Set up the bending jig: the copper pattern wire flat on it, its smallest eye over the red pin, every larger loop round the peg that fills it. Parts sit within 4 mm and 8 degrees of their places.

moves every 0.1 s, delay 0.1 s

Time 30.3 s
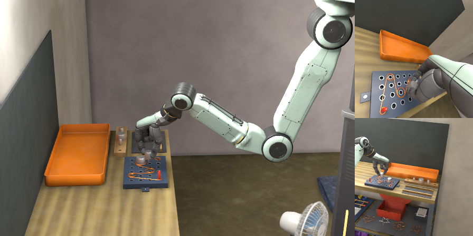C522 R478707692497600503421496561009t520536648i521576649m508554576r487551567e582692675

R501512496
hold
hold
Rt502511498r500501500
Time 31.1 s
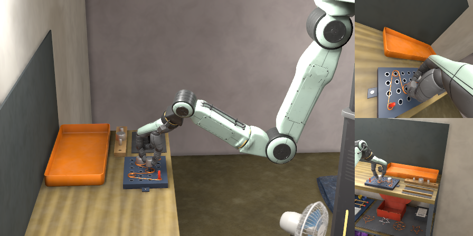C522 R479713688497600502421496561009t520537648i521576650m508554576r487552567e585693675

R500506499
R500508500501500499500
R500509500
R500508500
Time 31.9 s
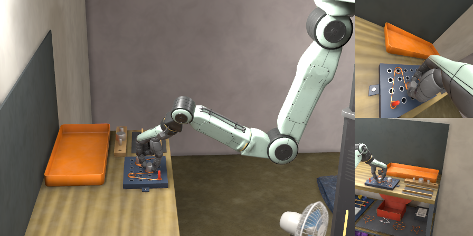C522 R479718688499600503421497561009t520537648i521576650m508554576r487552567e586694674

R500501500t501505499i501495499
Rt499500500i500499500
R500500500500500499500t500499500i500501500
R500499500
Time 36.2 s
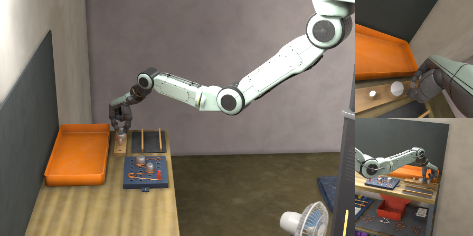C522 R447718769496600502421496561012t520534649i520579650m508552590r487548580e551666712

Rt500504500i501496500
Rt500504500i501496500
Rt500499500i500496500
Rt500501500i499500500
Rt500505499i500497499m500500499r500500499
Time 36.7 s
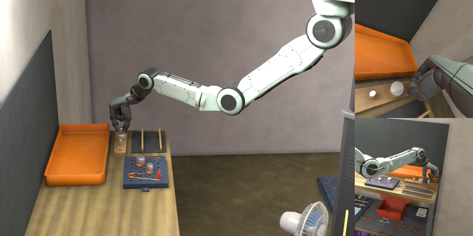C522 R447718769496600502421496561005t520538649i521574650m508552590r487548580e551666712

Rt501511497i501493497m500500496r500500496
Rt501512497i502490497
Rm500500496r500500496
R500494500t501511497i502490497m500500496r500500497
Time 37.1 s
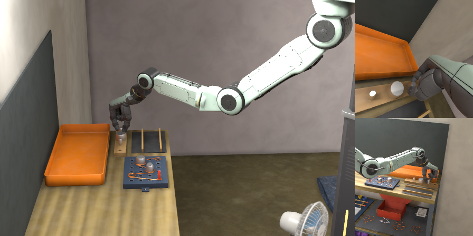C522 R447718769496600502421496561004t520540649i521573650m508552587r487549577e551666712

R500486499i501490497m500500496r500500497
R501477495m500500496r500500497
R503471488m500500496r500501497
R505474472
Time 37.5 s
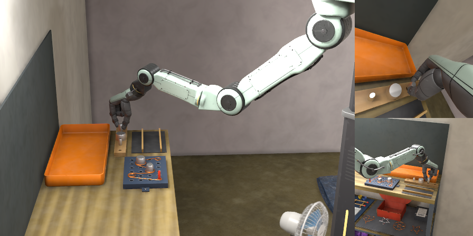C522 R447714769496600502421496561003t520540649i521573650m508552582r487549574e552666711

R507483458m500500496r500501497
R509492451
R509498449m500501498r500501497
R509500448
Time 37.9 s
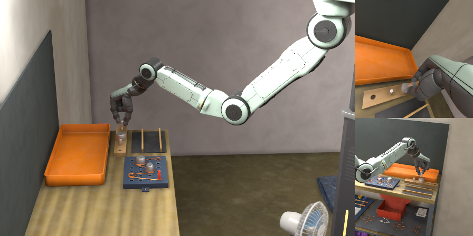C522 R451704752496600503421495561004t520540649i521573650m509552577r487550569e555673703

R509500449
R509501449m500501499r500501499
R509501448
R509500449
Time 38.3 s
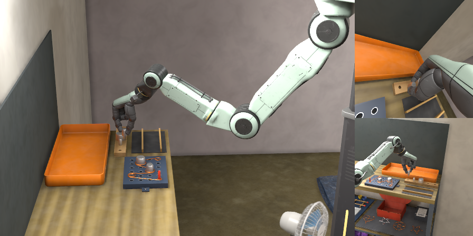C522 R455704730496600503421495561004t520540649i521573650m509554576r487551568e561680692

R509500449
R509501449
R509501449
R509501449
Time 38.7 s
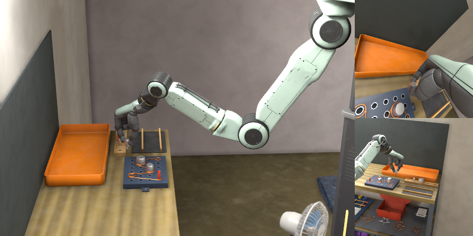C522 R459704707496600503421495561004t520540649i521573650m509554576r487551567e566684682

R508502450
R508510455
R507517464
R504518478
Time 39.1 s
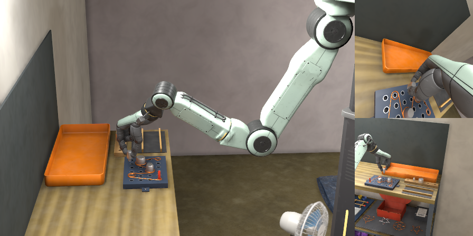C522 R463706685496600503421495561004t520540649i521573650m509554576r487551567e570687673

R501516491
R500509498
hold
hold
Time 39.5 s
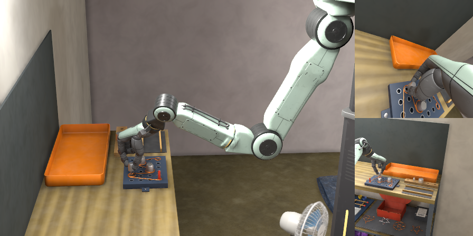C522 R464712679496600503421496561004t520540649i521573650m509554576r487551567e573688671

hold
hold
R500503500
R501506500501500500500
R501507500
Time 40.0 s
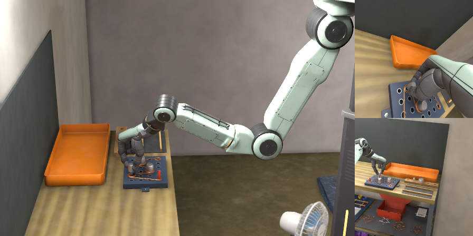C522 R464714679496600503421496561004t520540649i521573650m509554576r487551567e573688671

R500508499501500501500
R500508499
R500507500
hold
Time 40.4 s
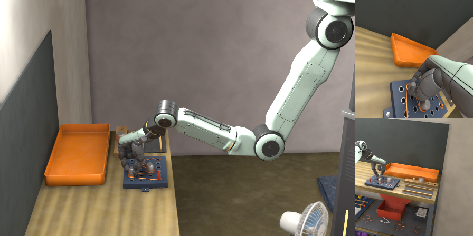C522 R464717679496600504421494561004t520540649i521573650m509554576r487551567e574689671

R500501500
hold
hold
R500500500t501508498i501492498
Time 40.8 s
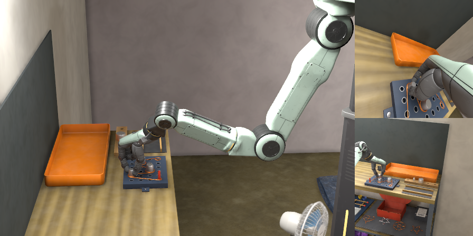C522 R464718679496600504421494561004t520540649i521573650m509554576r487551567e575689671

Rt500503499i500497499
Rt500499500i500501500
R500499500
R500494500t500499500i500501500
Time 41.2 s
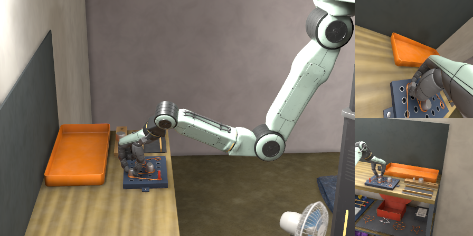C522 R464718679496600504421494561006t519539649i521575650m509554576r487551567e575689671

R500488501t500499500
R500481503t500497500i499503500
R498477509t500495500m500500502r500499503
R494481523m500496505r500497507
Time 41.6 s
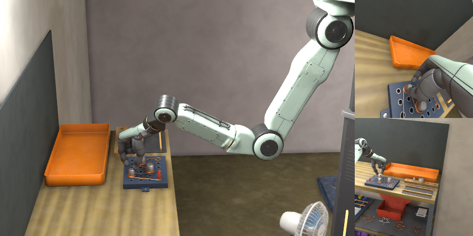C522 R464711680495600504421494561010t519537649i521577650m509554576r487551567e573688671

R491487538500500499500i500501500m500500506r500497508
R490493545m500498506r500498507
R490498547m499501508r500500505
R489499547r500500504
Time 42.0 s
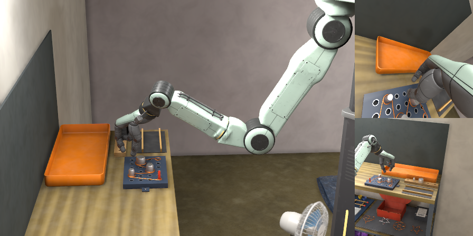C522 R460707697497600503421495561012t519533649i521579650m509552583r487548576e568686676

R489499547500500500500
R489500546m500500503
R490500546m500500502
R489500547500500501500
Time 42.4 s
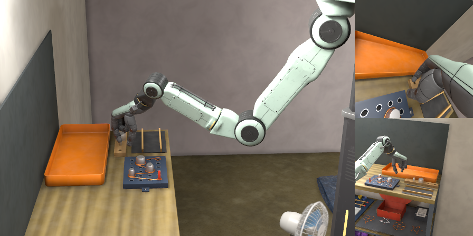C522 R456707715497600503421496561013t519533649i521579650m508552588r487548579e563682685

R489501546
R491503543
R492506537500500500500
R494509524
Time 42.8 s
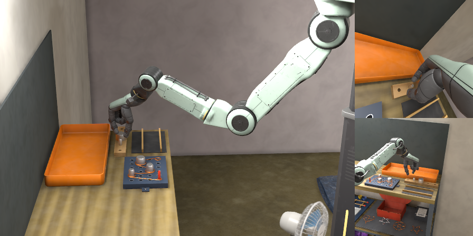C522 R451707736497600502421496561013t519533649i521579650m508552589r487548579e558677695

R497510511
R500507503
hold
hold
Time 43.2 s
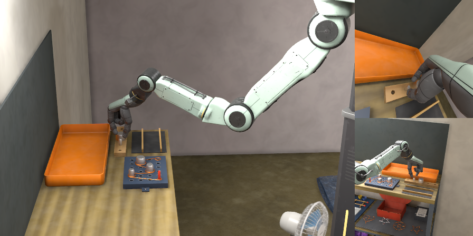C522 R449711743497600502420496561013t519533649i521579650m508552589r487548579e556675698

hold
hold
R500503500t501501500
R500508499t501505499i501496499m500500499r500500499
R500512500t500501500i500499500m500500501r500500501
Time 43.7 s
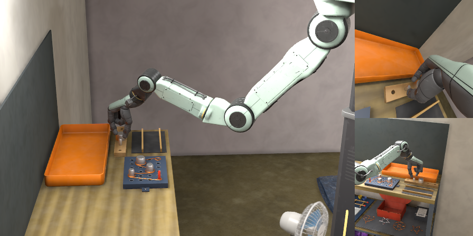C522 R449711743497600502421496561013t519533649i521579650m508552589r487548579e556676698

R500514500t500501500i500499500m500500501r500501500
R500511500500501500500t500505499i500496499m500500498r500501499
R500508500t500500501i499500500m500501500r500500501
R500504500t500501500i500499500r500499500
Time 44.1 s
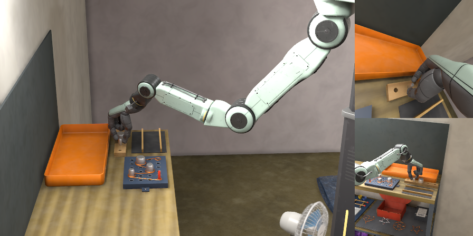C522 R449717743497600502421496561008t520537648i521576650m508552589r487549579e557676697

Rt500504499i500496499m500500499r500500498
Rt500499500i500500501m500500501r499500500
Ri500502501r500500501
Rt500499501i500502501m500500501
Rt500504500i500497500
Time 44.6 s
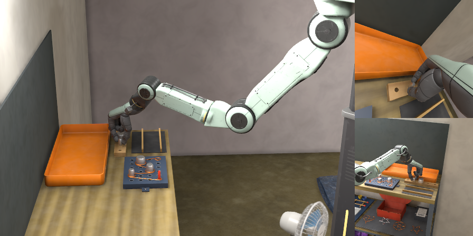C522 R449718743497600502421496561006t520539648i521575650m508553589r486548579e557676697

Rt500505500i500494500
Rt500505500
Rt500504500i501494500
Rt500502499i501496499
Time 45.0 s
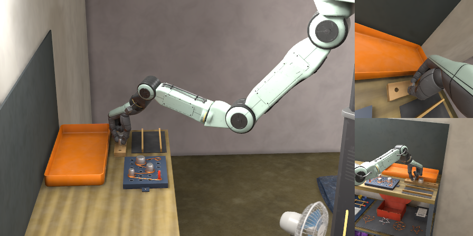C522 R449718743497600503421496561002t520541649i521572651m508553590r487548580e557676697

Rt500506497i501492497m500500497r500500498
Rt501511496i502489496m500499496r500500496
R500499500
R500493500t501511497m500500496r500500496
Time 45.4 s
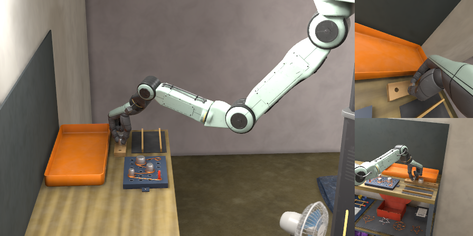C522 R449718743497600502421496561000t520541648i522570650m508552587r487548577e557676697

R501486499m500500496r500500497
R505476496m500500496r500500497
R511470491m500500496r500501497
R522475481
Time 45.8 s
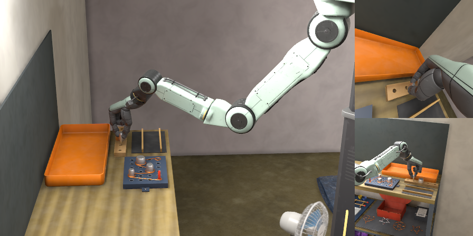C522 R451710741497600503421496561000t519542648i522570650m508552582r487548573e557676697

R533484471t502511497m500500496r500501497
R538492466
R540498465m500501497r500501497
R540501465
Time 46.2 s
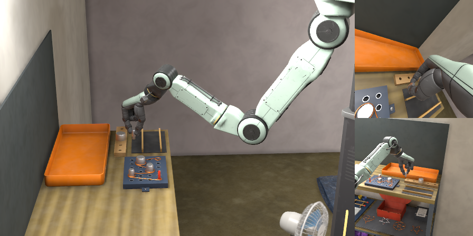C522 R465704729496600503421495561000t520542648i522570650m508552578r487550570e567684691

R540504466
R536511469m500501499r500502499
R530517474
R518519484
